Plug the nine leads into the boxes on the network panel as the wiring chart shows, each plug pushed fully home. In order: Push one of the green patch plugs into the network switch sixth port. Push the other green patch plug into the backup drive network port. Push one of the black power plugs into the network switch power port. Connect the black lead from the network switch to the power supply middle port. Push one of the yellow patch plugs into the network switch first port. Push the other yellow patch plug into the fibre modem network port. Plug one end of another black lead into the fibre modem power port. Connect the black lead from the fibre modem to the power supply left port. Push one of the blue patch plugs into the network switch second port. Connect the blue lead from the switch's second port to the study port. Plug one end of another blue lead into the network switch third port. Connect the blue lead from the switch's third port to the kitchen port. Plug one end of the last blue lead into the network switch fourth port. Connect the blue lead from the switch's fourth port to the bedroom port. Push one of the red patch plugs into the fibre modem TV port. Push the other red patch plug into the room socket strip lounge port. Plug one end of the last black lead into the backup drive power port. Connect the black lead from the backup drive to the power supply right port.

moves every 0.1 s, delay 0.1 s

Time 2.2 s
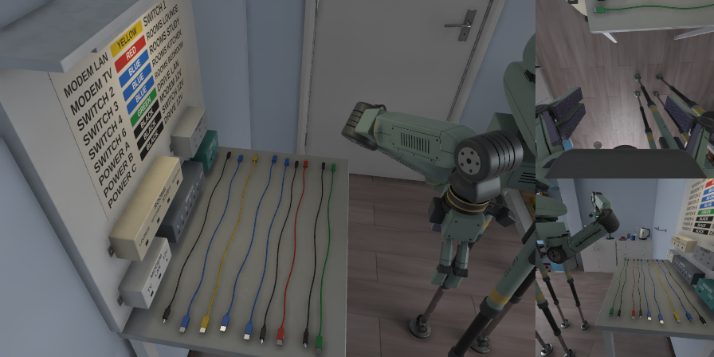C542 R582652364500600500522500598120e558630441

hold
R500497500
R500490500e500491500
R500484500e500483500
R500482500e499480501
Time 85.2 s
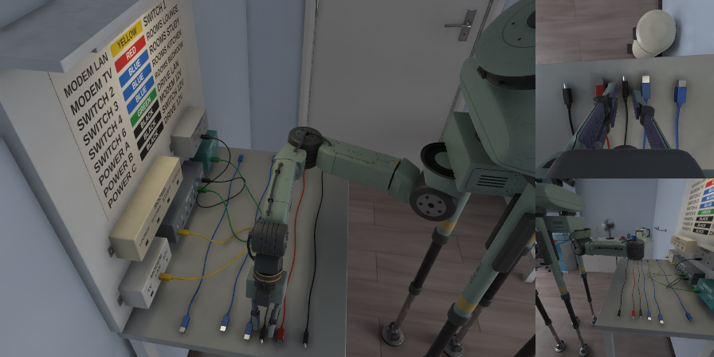C542 R497717363495597475403500523024e525664465

hold
hold
R500501500500500500476
hold
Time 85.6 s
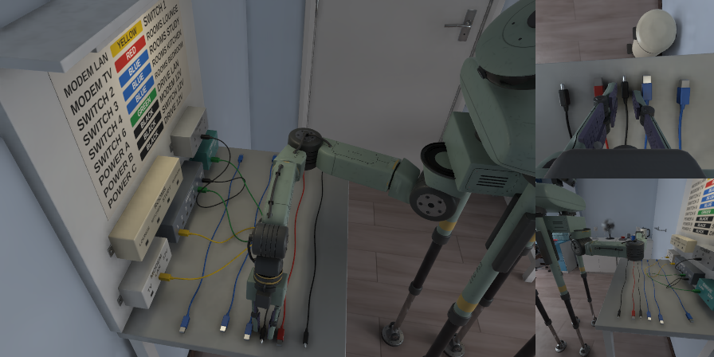C542 R497718363494597475403500523024e525665465

hold
hold
hold
hold
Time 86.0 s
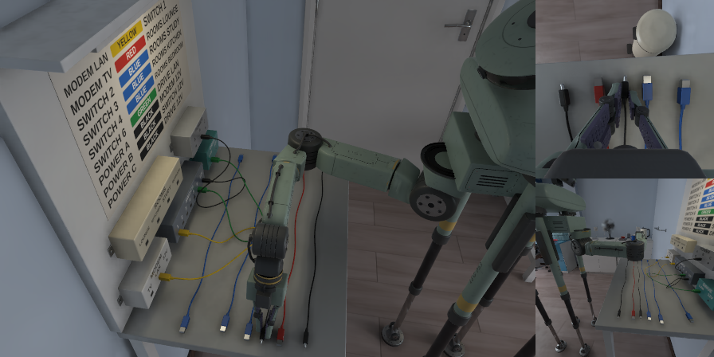C542 R497718363494597475403500523012e525665465

hold
hold
hold
hold
R499495500
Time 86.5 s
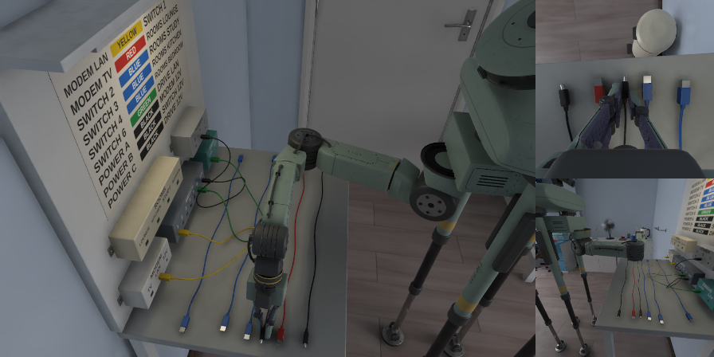C542 R497718363494597475403500523011e525665465

R499489500500501500500
R498480502500505500500
R496474504500509500500e502483502
R491477509500513500500e504482505
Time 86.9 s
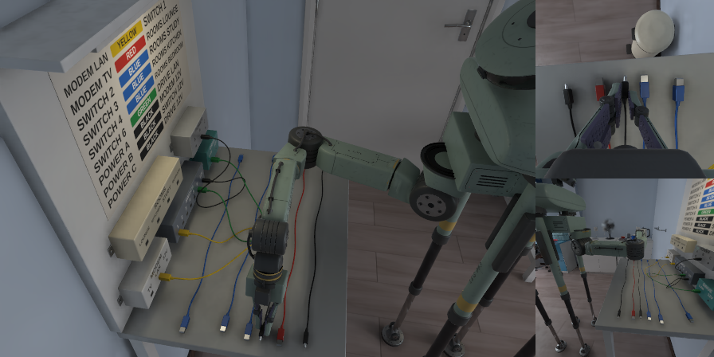C542 R497713363493597475404500526011e525663465

R485481513500517500500
R482486516500519500500
R480489517500519500500
R480490517500519500500
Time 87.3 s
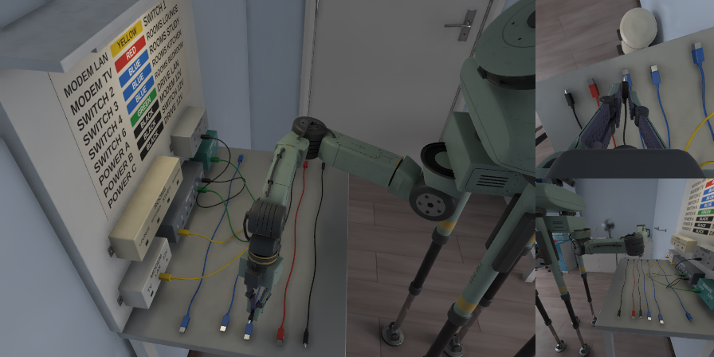C542 R491705368488597477412500548011e527657467

R480490518500519501500e505488505
R480489518500519501500e505488505
R480489518500519500500e504489503
R480490517500519500500e503489501
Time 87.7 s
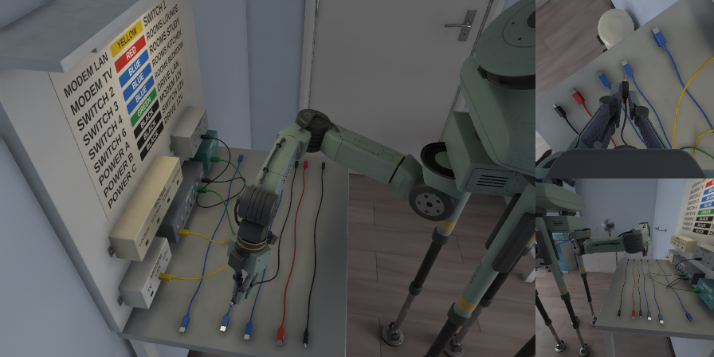C542 R483700376481596481430500571011e529653470

R479490517500519501500
R479491518500519501500
R479492519500519500500
R480495518500519500500
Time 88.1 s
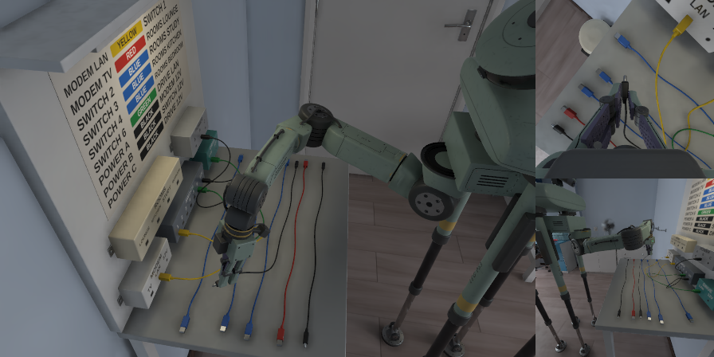C542 R474696383476596487453500588011e530649470

R479496518500519501500
R478497519501519501500e500491496
R477498519501519500500e499493495
R477503516500519500500e497496493
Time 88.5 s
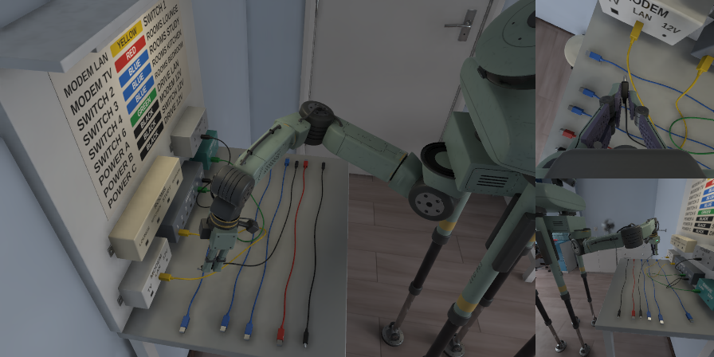C542 R464694392474596494480500598011e531646470

R476509514500519501500
R474516510500517501500
R474520507500515501500
R479516504500510501500
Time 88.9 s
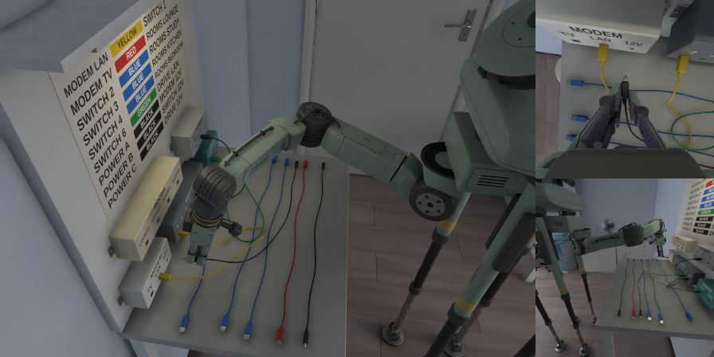C542 R454698398473596502507500600011e528647466

R484510503500505501500
R490504502
R496501501
hold
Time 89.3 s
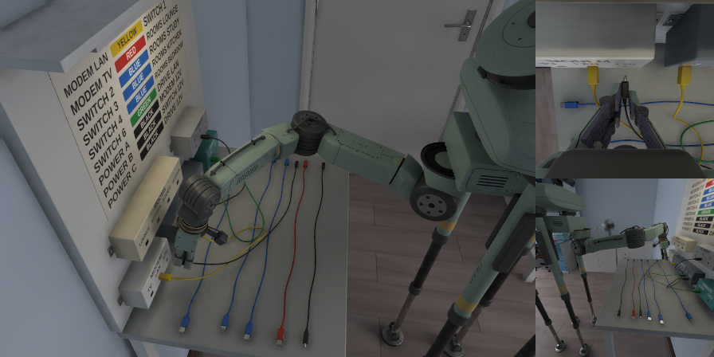C542 R447702399473596504517500599011e525650462

R500500499
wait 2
R500500500
R499500500
R498500500
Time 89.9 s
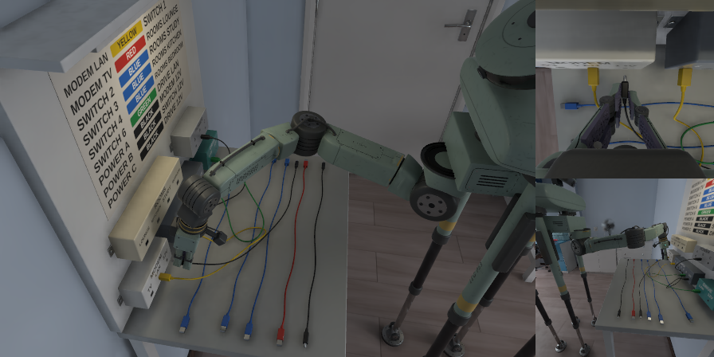C542 R446702399473596504517500599011e525650462

R497500500
R495500501
R495500501
R495500501
